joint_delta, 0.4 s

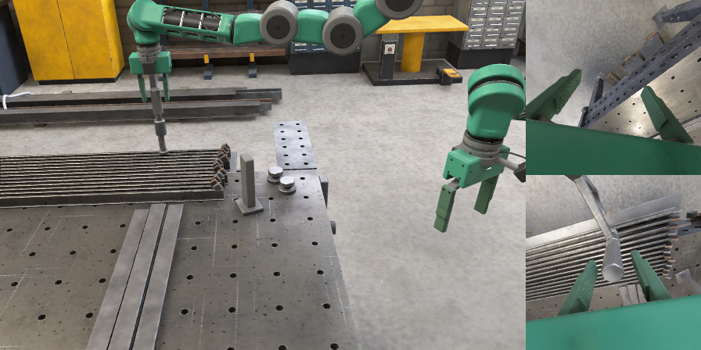R joints 80 53 30 14 41 -120 120, 119 -898 1097, 0 0 -100, -36 93 0, 56. L joints -29 2 74 33 55 -138 133, 474 -33 1093, 1 -5 -100, 78 -62 3, 104. Torso joints 425. Base. Camera 1313 -120 1636, -81 -30 -50, -33 94 -3

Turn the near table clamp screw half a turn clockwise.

R500509513489510482510507 L500501499500500500500500 B500500500
